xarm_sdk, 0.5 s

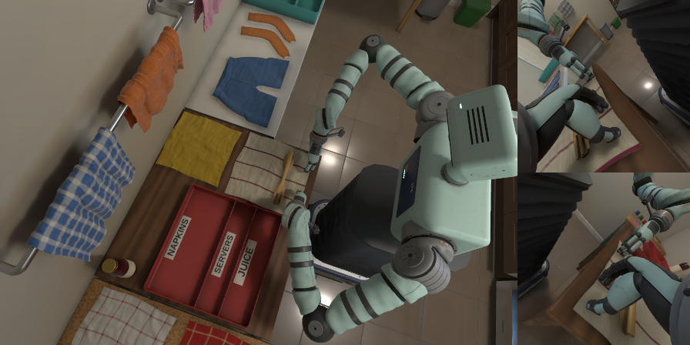R 373 -87 13, 0 0 -100, 0 100 0, 39, tips 13 13 105, 18 65 106, 4 65 105. L 378 93 15, 0 0 -100, 0 100 0, 39, tips 13 -13 104, 17 -65 105, 3 -65 105. Base. Camera 501 429 1024, 4 -38 -92, -95 -31 8
right.set_servo_cartesian([372.7, -86.5, 12.7, -179.8, 0.2, -179.9])
right.set_gripper_position(413)
right.move_thumb(12.7, 13.2, 104.5)
right.move_index(17.7, 65.0, 105.6)
right.move_middle(3.7, 64.8, 105.2)
left.set_servo_cartesian([378.3, 93.1, 14.6, -179.9, 0.0, -179.7])
left.set_gripper_position(414)
left.move_thumb(13.0, -13.5, 104.0)
left.move_index(17.4, -65.4, 105.0)
left.move_middle(3.5, -65.3, 104.9)
base.move(0.0, 0.0, 0.0)

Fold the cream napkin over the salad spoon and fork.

right.set_servo_cartesian([372.6, -86.7, 10.8, -179.7, 0.2, -179.9])
right.set_gripper_position(423)
right.move_thumb(12.8, 13.0, 104.5)
right.move_index(17.6, 65.5, 105.7)
right.move_middle(3.6, 65.4, 105.2)
left.set_servo_cartesian([378.4, 93.0, 12.3, -179.9, 0.0, -179.7])
left.set_gripper_position(417)
left.move_thumb(13.2, -13.2, 104.0)
left.move_index(17.3, -65.6, 105.0)
left.move_middle(3.5, -65.5, 105.0)
base.move(0.1, 0.1, 0.0)
